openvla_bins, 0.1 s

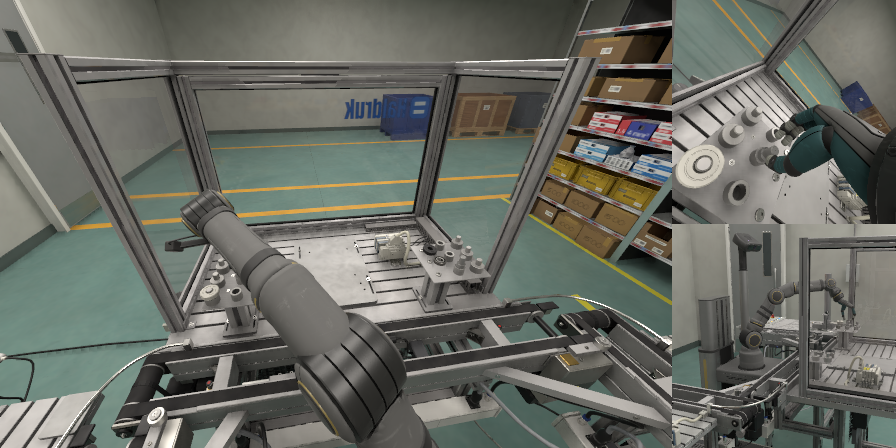R -233 89 594, 0 85 53, -15 -52 84, 25, tips 13 21 104, 20 58 105, 6 58 105. Base. Camera 571, 0 -85 -53

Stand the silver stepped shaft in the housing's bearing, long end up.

128 130 129 128 128 128 79 128 128 128 128 128 128 128 128 128 128 128 128
